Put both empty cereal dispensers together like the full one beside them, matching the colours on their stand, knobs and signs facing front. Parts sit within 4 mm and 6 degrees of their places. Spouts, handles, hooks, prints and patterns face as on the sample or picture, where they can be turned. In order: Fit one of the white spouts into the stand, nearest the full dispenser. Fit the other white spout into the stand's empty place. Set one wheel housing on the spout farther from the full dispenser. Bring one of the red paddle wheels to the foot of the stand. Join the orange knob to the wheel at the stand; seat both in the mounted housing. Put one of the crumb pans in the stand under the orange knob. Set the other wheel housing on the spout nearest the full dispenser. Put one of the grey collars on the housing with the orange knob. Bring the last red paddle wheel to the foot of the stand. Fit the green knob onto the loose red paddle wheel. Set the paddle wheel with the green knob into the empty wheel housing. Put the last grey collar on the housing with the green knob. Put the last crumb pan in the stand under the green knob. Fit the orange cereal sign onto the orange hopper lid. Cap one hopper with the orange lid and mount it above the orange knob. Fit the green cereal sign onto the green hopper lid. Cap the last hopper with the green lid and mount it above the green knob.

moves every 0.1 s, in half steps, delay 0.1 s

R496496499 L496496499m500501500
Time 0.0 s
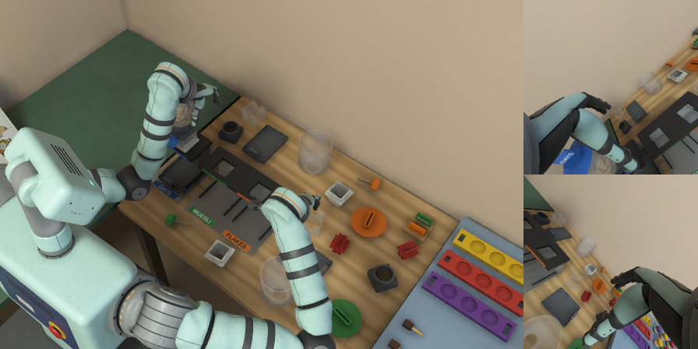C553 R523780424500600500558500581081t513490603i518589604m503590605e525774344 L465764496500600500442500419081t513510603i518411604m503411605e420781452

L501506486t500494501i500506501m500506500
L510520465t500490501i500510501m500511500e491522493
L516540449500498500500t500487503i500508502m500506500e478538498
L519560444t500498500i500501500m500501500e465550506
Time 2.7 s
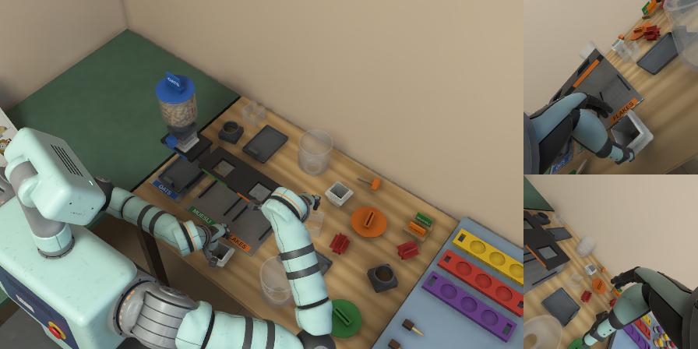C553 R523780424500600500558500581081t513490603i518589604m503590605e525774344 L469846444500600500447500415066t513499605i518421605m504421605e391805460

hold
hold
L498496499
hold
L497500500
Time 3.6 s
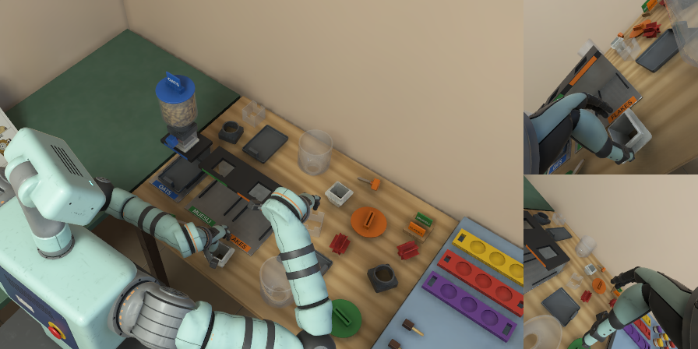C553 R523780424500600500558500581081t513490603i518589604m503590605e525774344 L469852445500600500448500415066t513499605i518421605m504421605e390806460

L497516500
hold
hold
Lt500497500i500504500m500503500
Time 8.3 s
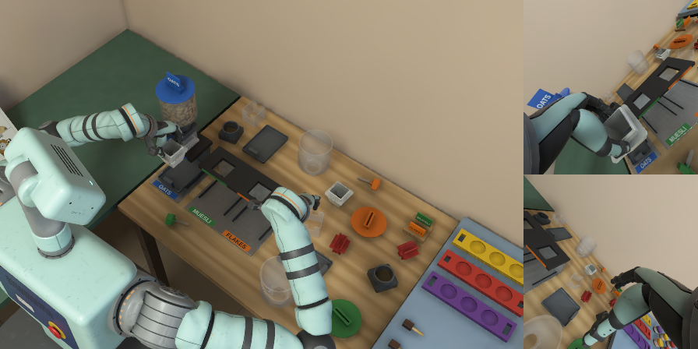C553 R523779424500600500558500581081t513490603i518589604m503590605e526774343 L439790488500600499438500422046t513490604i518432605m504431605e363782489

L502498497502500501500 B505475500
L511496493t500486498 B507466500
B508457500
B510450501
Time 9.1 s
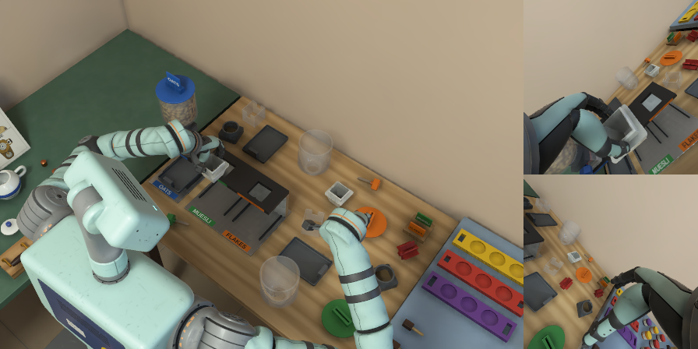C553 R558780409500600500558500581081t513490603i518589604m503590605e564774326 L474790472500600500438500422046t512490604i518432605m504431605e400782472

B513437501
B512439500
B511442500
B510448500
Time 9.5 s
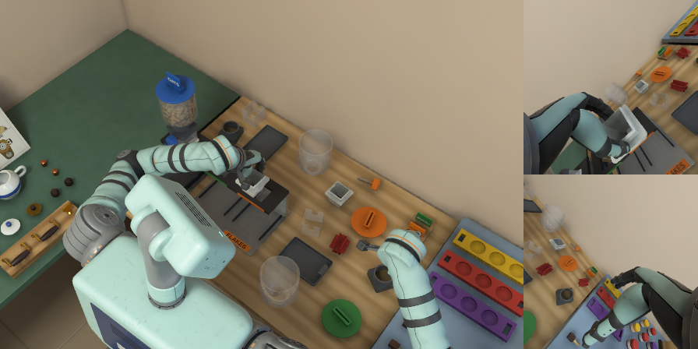C553 R585780397500600500558500581081t513490603i518589604m503590605e590774315 L500790460500600500438500422046t512490604i518432605m504431605e426782460

B509455500
B507463500
B505472501
B504482500
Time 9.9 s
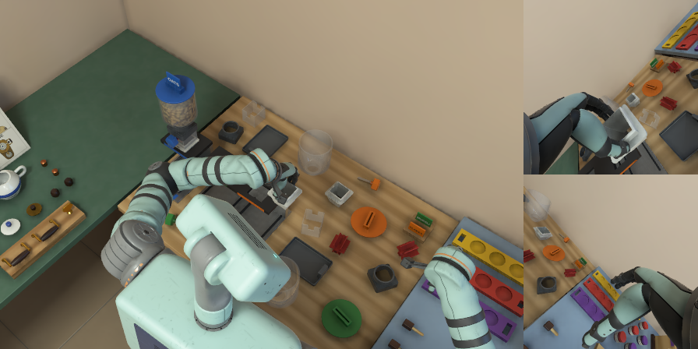C553 R603780389499600500558500582081t513490603i518589604m503590605e606774308 L518790452499600500438500422046t512490604i518432605m504431605e441782453

B502492500
hold
hold
hold
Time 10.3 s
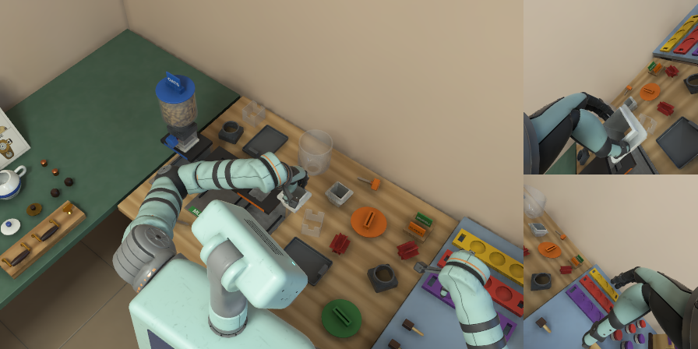C553 R605780388500600500558500582081t513490603i518589604m503590605e608774307 L520790451500600500438500421046t512490604i518432605m504431605e443782452

hold
hold
hold
hold
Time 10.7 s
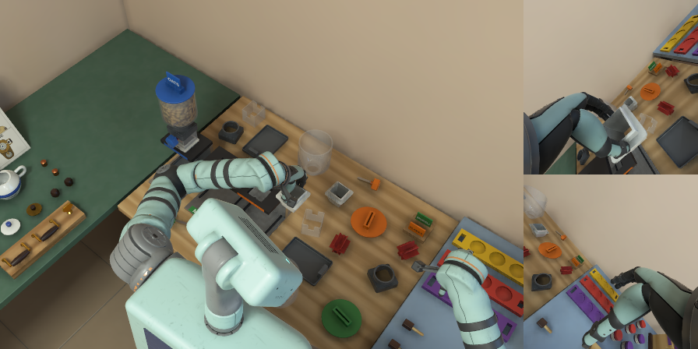C553 R605780388500600500558500582081t513490603i518589604m503590605e608774307 L520790451500600500438500422046t512490604i518432605m504431605e443782452

hold
L476500521
L455504544
L439512561e436532481
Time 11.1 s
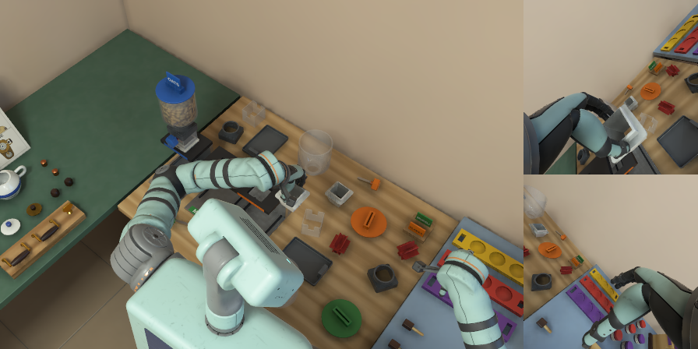C553 R605780388500600500558500582081t513490603i518589604m503590605e608774307 L517790455500600500438500422046t512490604i518432605m504431605e438783452

L428522573e428540472
L421534578e425538466
L420540582e430534463
L420544582502498501500e438528462
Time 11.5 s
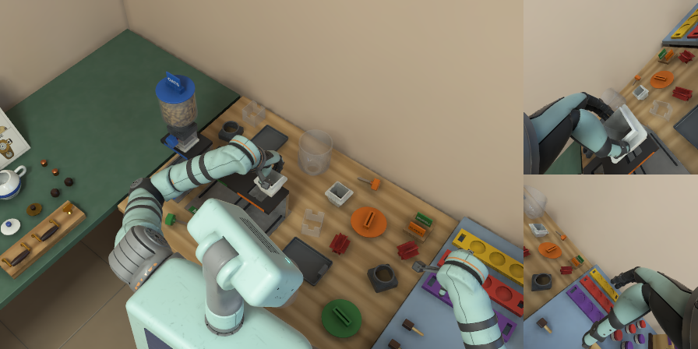C553 R605780388500600500558500582081t513490603i518589604m503590605e608774307 L501797471500600499438500422046t512490604i518432605m504431605e421792444

L423548579e447524464
L424550578
L426550574
L433546569
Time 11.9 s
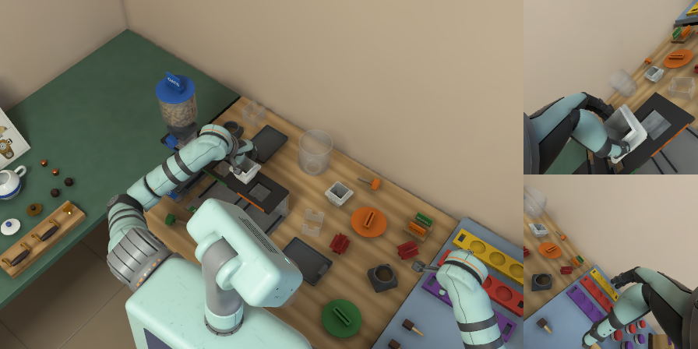C553 R605780388500600500558500582081t513490603i518589604m503590605e608774307 L484808489500600500438500421046t512490604i518432605m504431605e411795437

L442540561
L453530547
L464520536
L481508518501498498500e504506498
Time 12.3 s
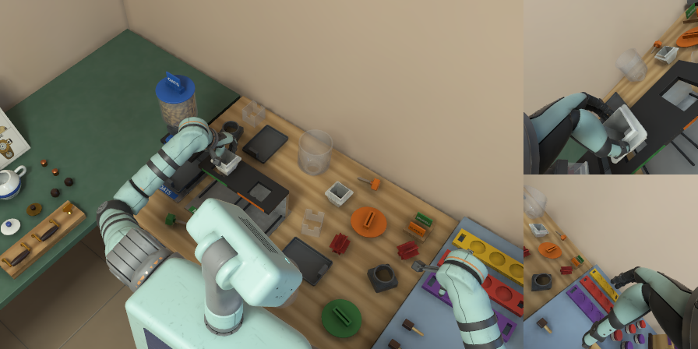C553 R605780388500600500558500582081t513490603i518589604m503590605e608774307 L472817502500600500438500421046t512490604i518432605m504431605e407796435

hold
hold
L501496498502500501500
hold
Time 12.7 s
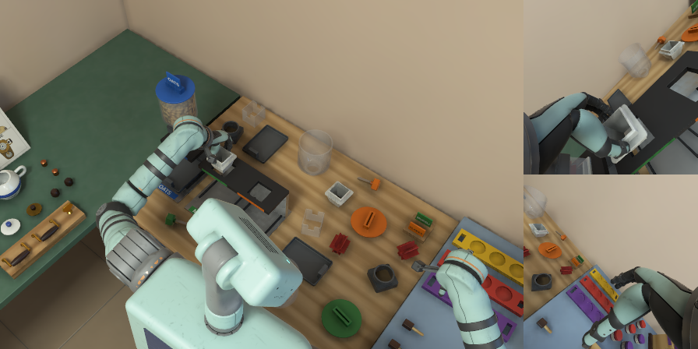C553 R605780388500600500558500582081t513490603i518589604m503590605e608774307 L470817504500600500439500421046t512490604i518432605m504431605e408796435

L500498497
L501508496
L502516497503500500500
L500518497
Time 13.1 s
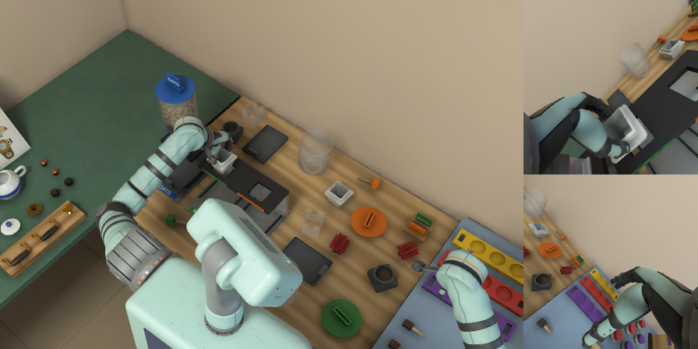C553 R605780388500600500558500582081t513490603i518589604m503590605e608774307 L471820504500600501439501421046t512490604i518432605m504431605e408798434

L500516497
L500514497
L500510497
L498506499
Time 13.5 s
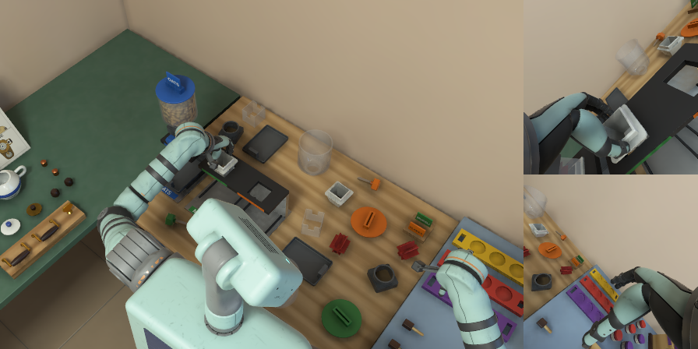C553 R605780388500600500558500582081t513490603i518589604m503590605e608774307 L471823503500600502439501421046t512490604i518432605m504431605e408799433

L498506499
L498510499
L500516497
L500514497
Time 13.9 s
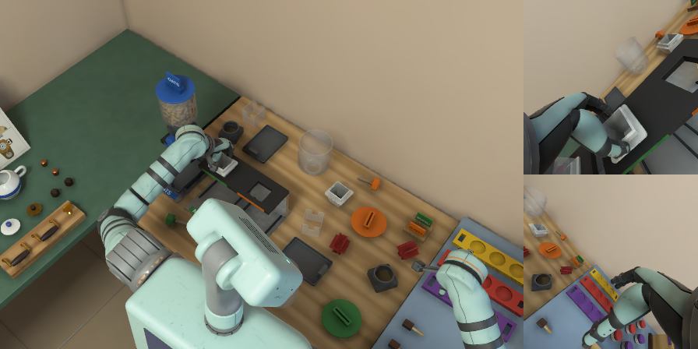C553 R605780388500600500558500582081t513490603i518589604m503590605e608774307 L471826504500600502439501421046t512490604i518432605m504431605e409800432

L498510499
hold
hold
hold
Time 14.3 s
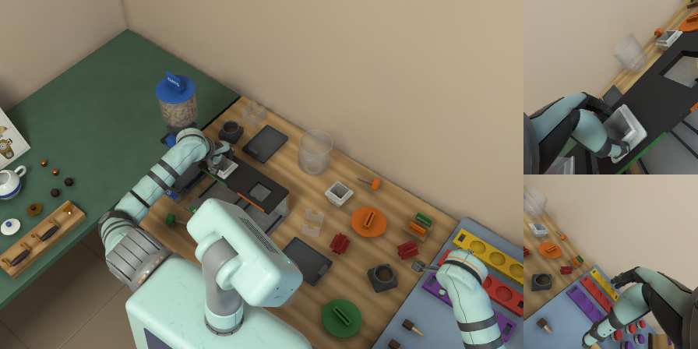C553 R605780388500600500558500582081t513490603i518589604m503590605e608774307 L471828504500600502439501421046t512490604i518432605m504431605e409801431

hold
hold
L500498497
Lt502486499m500505499
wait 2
L500498497t501493500i500505500m500502500
Lt500500499i500500501m500499500
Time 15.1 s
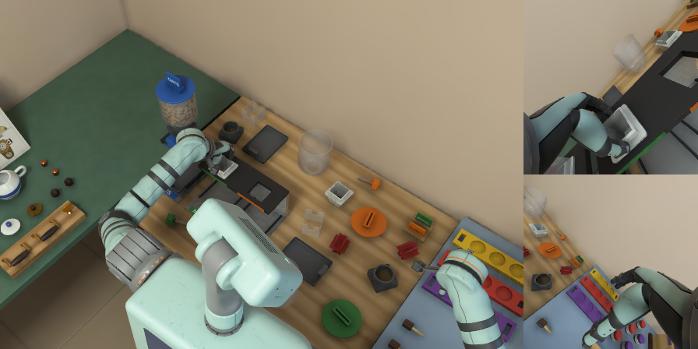C553 R605780388500600500558500582081t513490603i518589604m503590605e608774307 L471828503500600502439501421046t512490605i518432606m503431605e409801431

Lt500501500i500499500
Lt500502500i500499500m500498500
Lt500502500i500498499m500498500
Lt500503500i500497500m500497500
Lt500504500i500495500m500496500
Lm500496500
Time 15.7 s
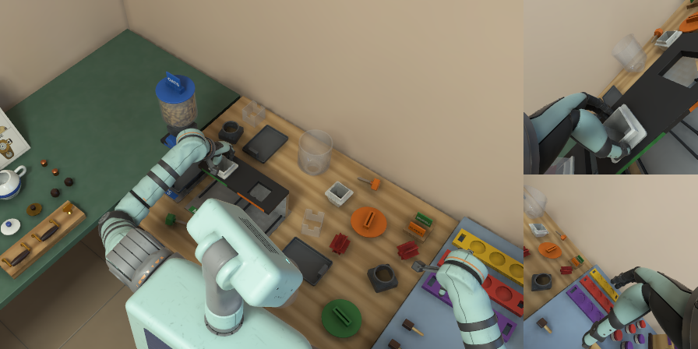C553 R605780388500600500558500582081t513490603i518589604m503590605e608774307 L471829503500600502439501421053t512493604i518428606m503428605e409801431

Li500498500
Lm500499500
R498484493t500505501i500495501m500495500 L500488500
R495462483 L498474499m500501500
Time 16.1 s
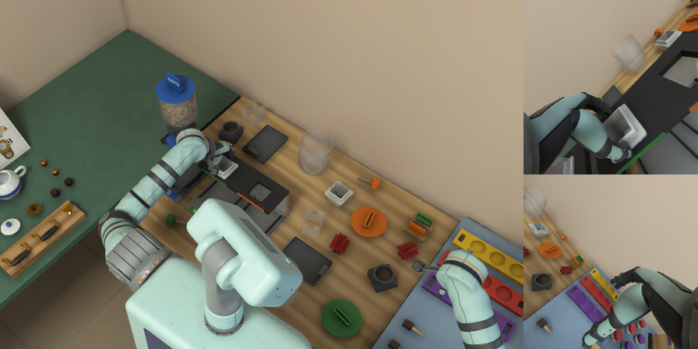C553 R605778388500600500558500582081t513491604i518588605m503589605e608773307 L471828504500600502439501421058t512496605i518426606m503425605e409801431

R488440473i500495501m500495500 L512462497t501504500i500496500m500497500
R483422464t500505501m500499500e513428477 L537454496
R478408460t500512501i500493501m500497500e510416475 L563448494500502500500
R475400460t500503500i500499500m500499500e504404475 L587446492
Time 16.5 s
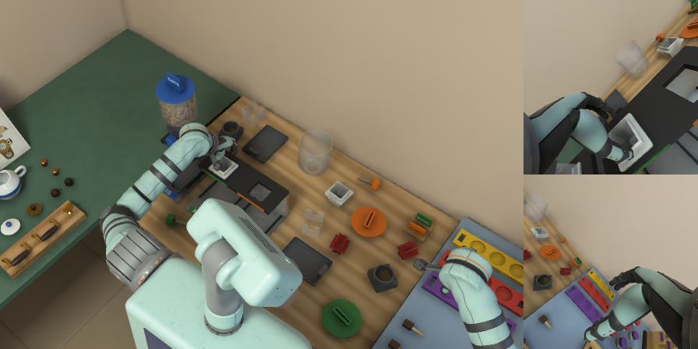C553 R602765382500600500558500582075t513496605i518583606m503584605e611757302 L477820503500600502439501421064t513499605i518422606m503423605e413798437

R473396463t500507501i500495501m500496500e499406479 L601448491498504499500t500501500m500499500
R472394468t500494499i500503499m500499500e493408487 L607454490e547490521
R474396472e489414491 L610460490500502500500e593484530
R477404477m500501500e487428500 L611466491499504502500e607486523
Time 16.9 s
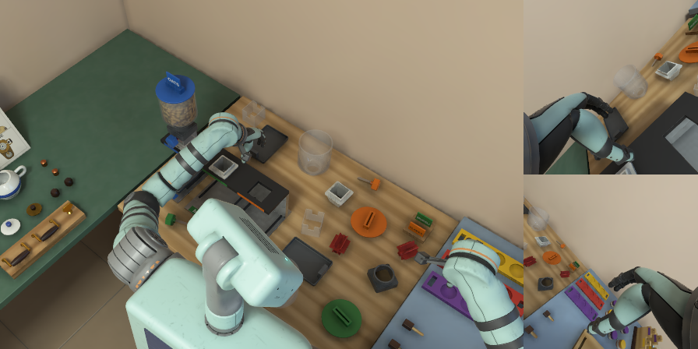C553 R595740374500600500558500581071t513499605i518581606m503582605e609736298 L503809501500600501437501422066t513500605i518422606m503422605e432794445

R480416480e491446505 L611470491
R482432481 L613474489501504498500
R487454484 L614478491501504498500
R493478489 L614480491
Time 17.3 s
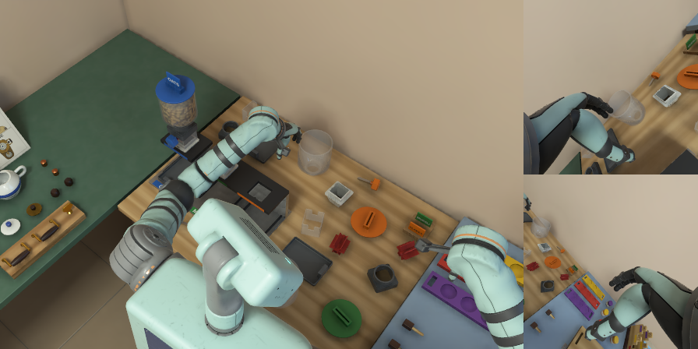C553 R592725370500600500558500581074t513496604i518582605m503582605e607725298 L529804499500600500435500424066t513500605i518422606m503421605e454788448

L610484490501502498500
R498498499 L601488491501504498500
L587490492
L572494493500502497500
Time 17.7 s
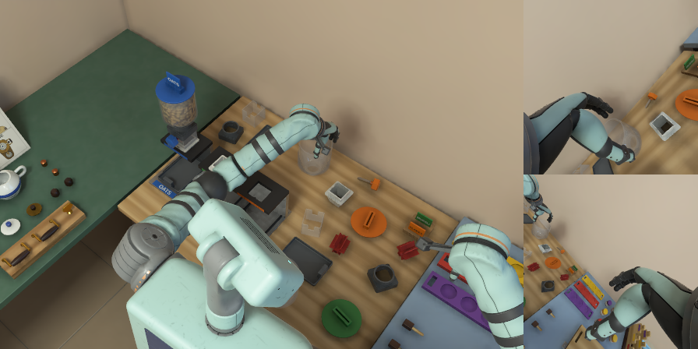C553 R592725370500600500558500581074t513496604i518583605m503582605e606725298 L550802498499600500433500425066t513500605i518422606m503421605e474777446

L547496496
L517498498
hold
L494498501500500500500
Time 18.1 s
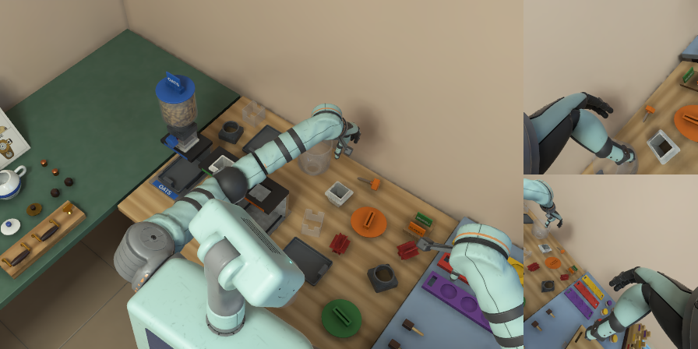C553 R592725370500600500558500581074t513496604i518583605m503582605e606725298 L559801497500600500433500426066t513500605i518422606m503421605e480773444

hold
hold
hold
hold
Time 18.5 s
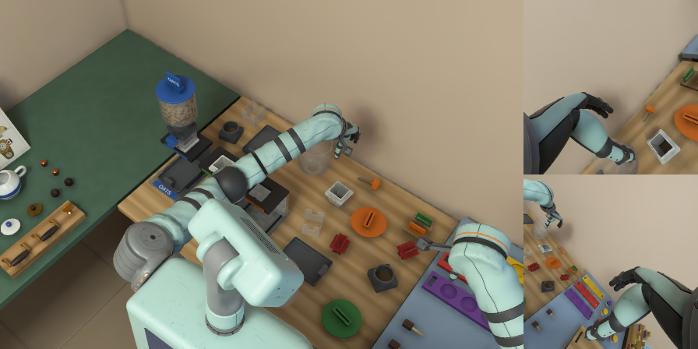C553 R592725370500600500558500582074t513496604i518583605m503582605e607725298 L559801497500600500433500426066t513500605i518422606m503421605e480773444

R494494498 L494498501
hold
hold
hold
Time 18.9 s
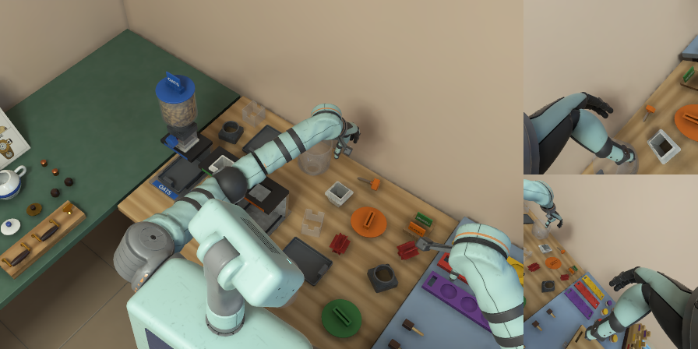C553 R592725370500600500558500582074t513496604i518583605m503582605e606725298 L558801497500600500433500426066t513500605i518422606m503421605e480773444

R497498500
R497506500e493496489 L497508498e504512498
R498520503e489498479 L498524499e507534498
R499536502e491516483 L497540500e509554502
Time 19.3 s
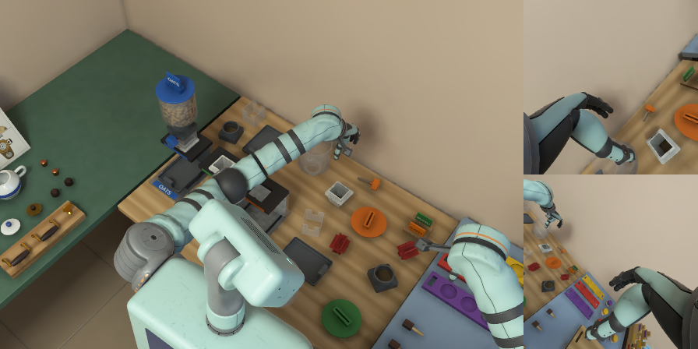C553 R592729370500600500558500581074t513496604i518583605m503582605e605724295 L559806497500600500433500426066t513500605i518422606m503421605e480777444

R499546502499500502500e493530487 L497550500e509564502
R499548502e496534492 L497550500e508564503
R497540500e500536497 L497538500500500500500e506558505
R496534499e502538504 L497534498e508556506
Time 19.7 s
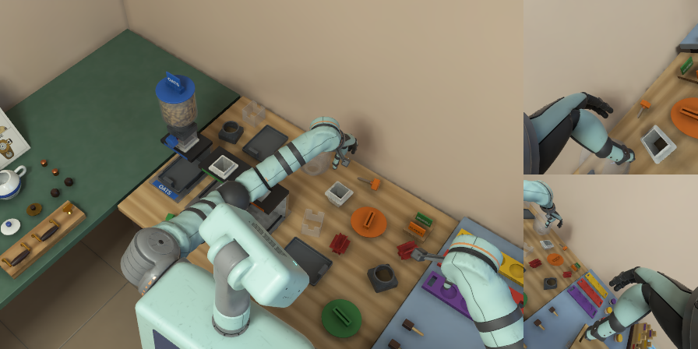C553 R593740371499600499558501581074t513496604i518583605m503582605e604732292 L559817498500600499433499426066t513500605i518422606m503421605e481791445

R496532499e505540507 L497534498e508558506
R497534498e505542507 L497534498e509558505
R497532498e507542508 L496532499e509556505
R495530496e505540509 L496528499e512556504
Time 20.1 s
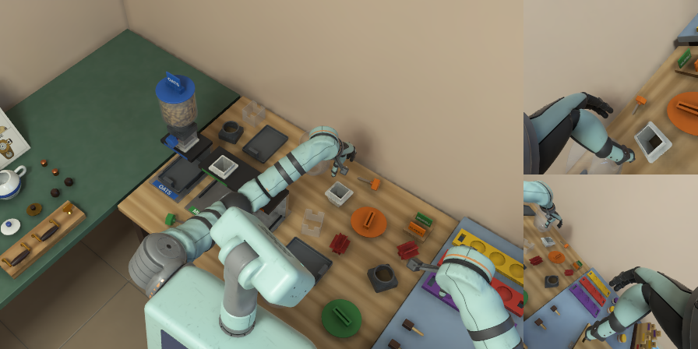C553 R593747371499600499558501581074t513496604i518583605m503582605e605741293 L559825497500600500433499426066t513500605i518422606m503421605e482805446

R492524497e507542513 L497520498e515556504
R494512495501500498500e511536519 L497508498e516546502
R494498495 L497496498501500498500e513520500
L497492498e505500497
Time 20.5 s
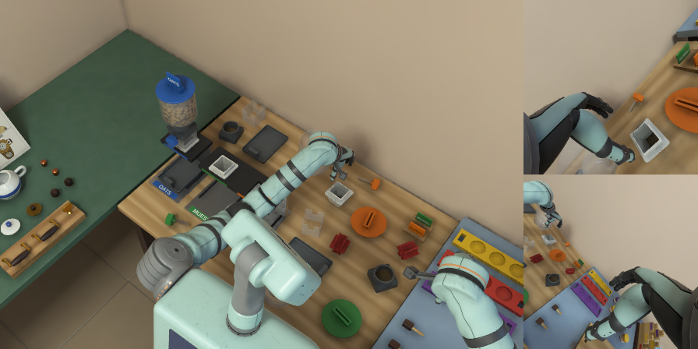C553 R592750370500600500558500582074t513496604i518583605m503582605e606748295 L559827497500600500433500426066t513500605i518422606m503421605e485815446

hold
hold
hold
L502520501
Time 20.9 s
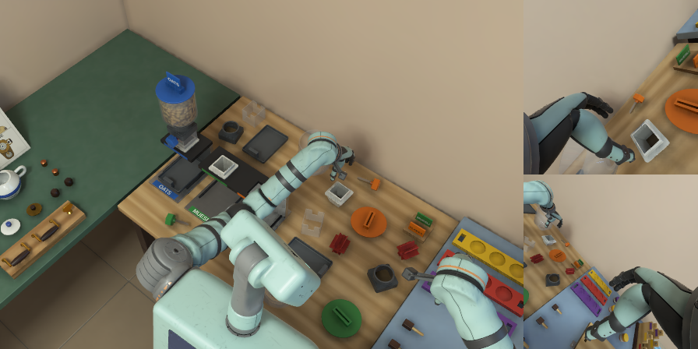C553 R592750370500600500558500581074t513496604i518583605m503582605e606747295 L559828497500600500433500426066t513500605i518422606m503421605e485815446

L503540500
L503554500500502500500
L501556498
L500552497
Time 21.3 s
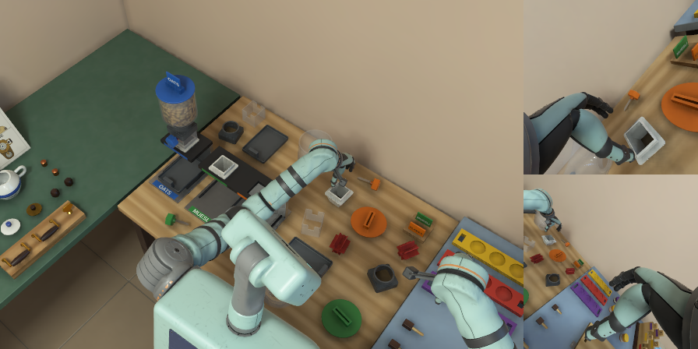C553 R592750370500600500558501581074t513496604i518583605m503582605e606747295 L560838497500600500432500426066t513500605i518422606m503421605e483818444

L501544498
L500524500
hold
L497498498
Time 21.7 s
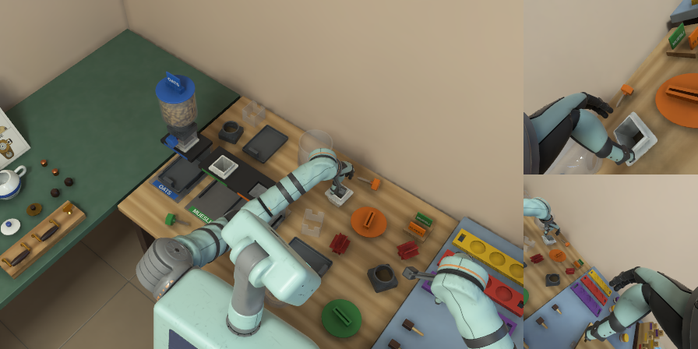C553 R592750370500600500558501581074t513496604i518583605m503582605e606747295 L560845497500600500432500427066t513500605i518422606m503421605e483820443

hold
hold
L497496500e488486521
Le476474537
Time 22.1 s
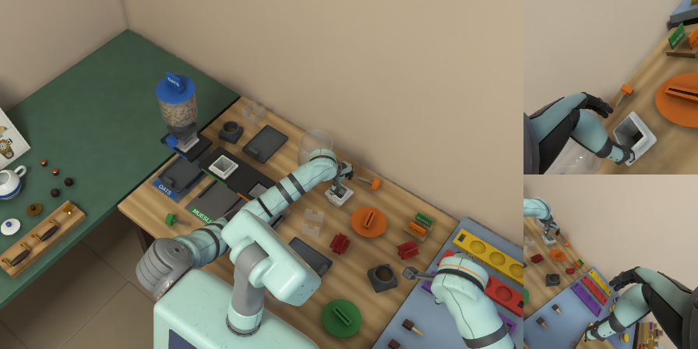C553 R592751370500600500558501581074t513496604i518583605m503582605e606747295 L560845497500600500432500426066t513500605i518422606m503421605e481819445

Le473468540
L498496499e476462540
Le480460535
L496496499e484460530
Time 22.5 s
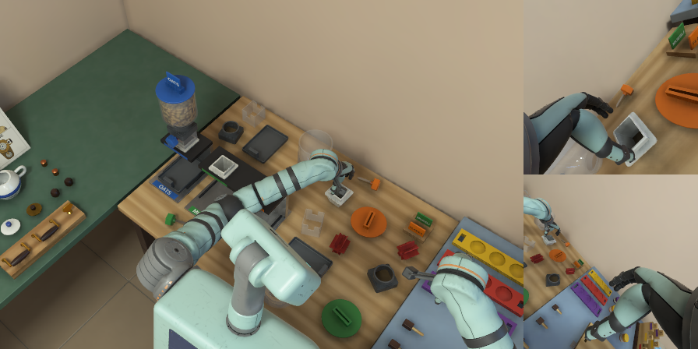C553 R592751370500600500558501582074t513496604i518583605m503582605e606747295 L560845497500600501432500426066t513500605i518422606m503421605e475812454

Le492474517
hold
hold
hold
L497518498
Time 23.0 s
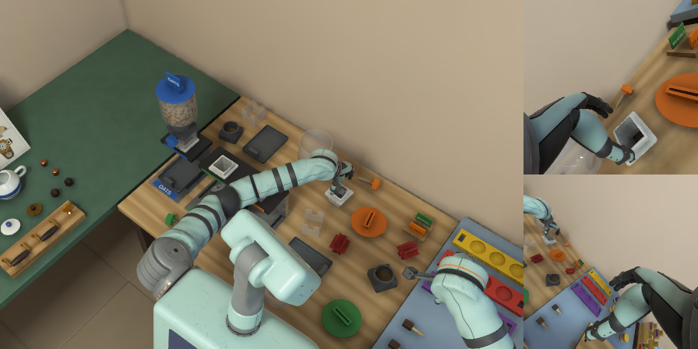C553 R592751370500600500558501581074t513496604i518583605m503582605e606747295 L560845497500600500432500426066t513500605i518422606m503421605e474808456

L495538496
L495538496
L496530499
L496516499
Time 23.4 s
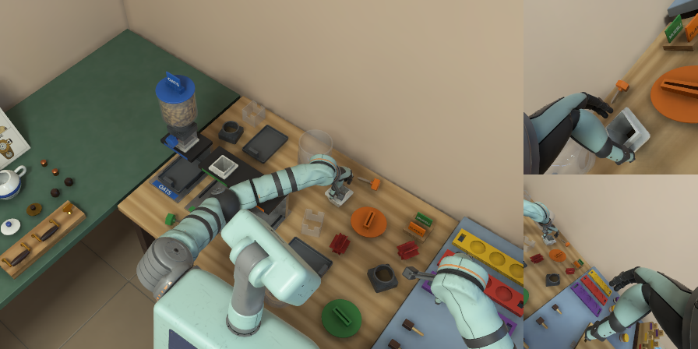C553 R592751370500600500558501581074t513496604i518583605m503582605e606747295 L560852497500600500432500427066t513500605i518422606m503421605e474812454

hold
hold
Lt500497500i500501500m500503500
Lt500495500i500503500m500505500
hold
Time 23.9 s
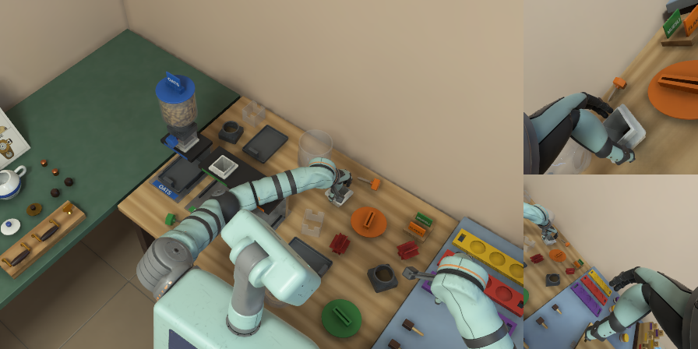C553 R592751370500600500558501581074t513496604i518583605m503582605e606747295 L560854497500600500432500426064t513499605i518422606m503423605e473812454

Lt500495500i500503500m500505500
Lt500495500i500503500m500505500
Li500504500m500505500
Lt500495500m500505500
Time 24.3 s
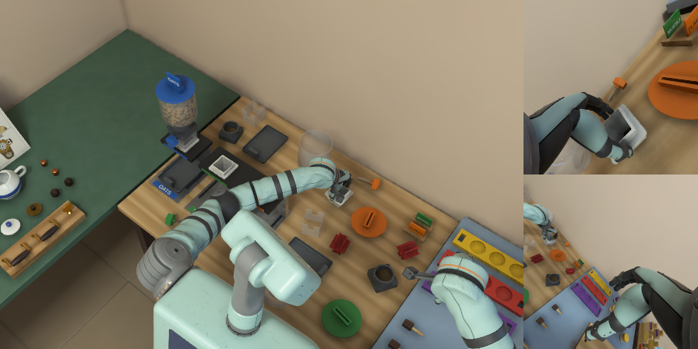C553 R592751370500600500558501581074t513496604i518583605m503582605e606747295 L560854497500600500432500426054t513494605i518426606m503428605e473812454

Lt499500500i500504500m500505500
Li500504500m500501500
Li500504500
Li500504500
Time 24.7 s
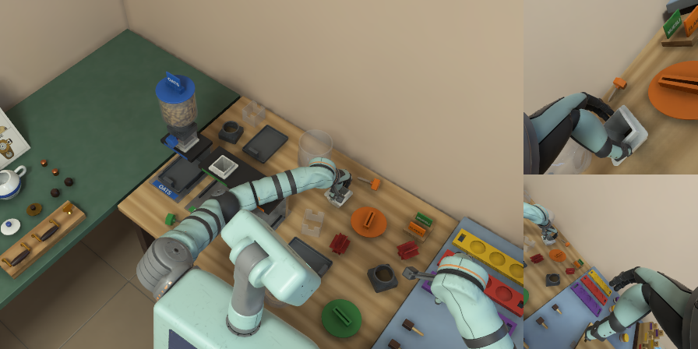C553 R592751370500600500558501581074t513496604i518583605m503582605e606747295 L560854497500600500432500426051t513494605i518431606m503430605e473812454

Li500504500
Li500505500
Lt500495500i500503500m500502500
Lt501489499i500506499m500503499
Lt501484499i500509499m500505499
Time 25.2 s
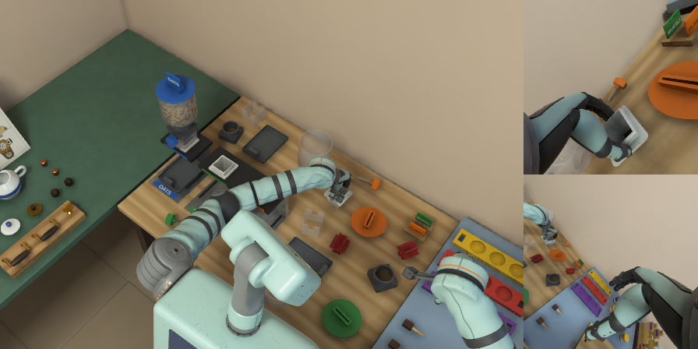C553 R592751370500600500558501581074t513496604i518583605m503582605e606747295 L560854497500600500432500426049t512493604i518432606m503430605e473812454

Lt501485499
Lt501485499i500510499m500506499
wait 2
L494470498
L490438497
L475414496500498500500
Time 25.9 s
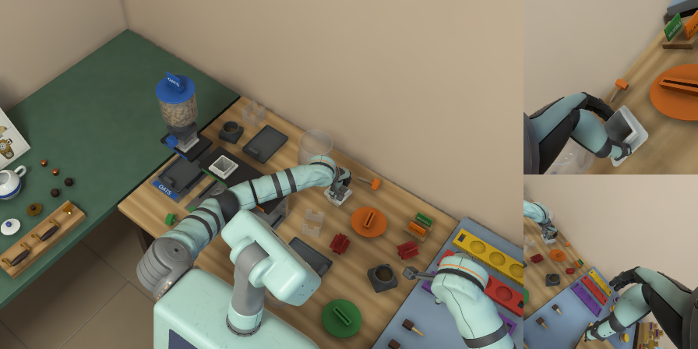C553 R592751370499600500558501581074t513496604i518583605m503582605e606747295 L558845496500600500432500426049t512493604i518432606m503430605e472811455

L459400493
L444396494500498500500e456470529
L429398492500496500500
L418406491
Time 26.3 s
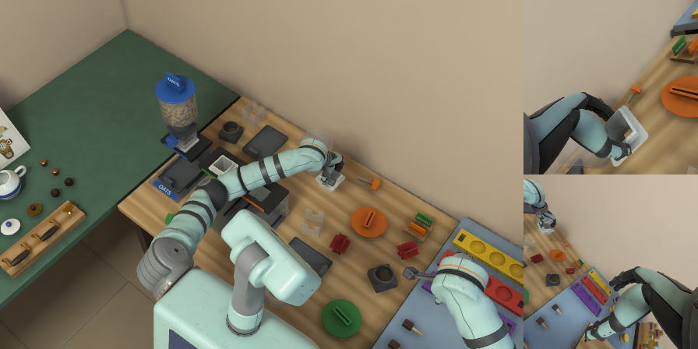C553 R592751370500600500558501582074t513496604i518583605m503582605e606747295 L547826495500600501434501425049t512493604i518433606m503430605e462805461

L409416489499498502500
L398428483499498502500
L393444477499498502500
L390466468499498502500
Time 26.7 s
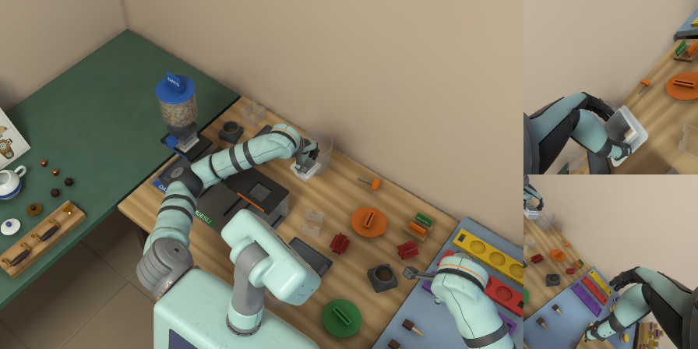C553 R592751370499600500558501582074t513496604i518583605m503582605e606747295 L526811491500600501435501424049t512493604i518433606m503430605e444799465

L388488464499496502500
L402512466
L420530469
L437536476
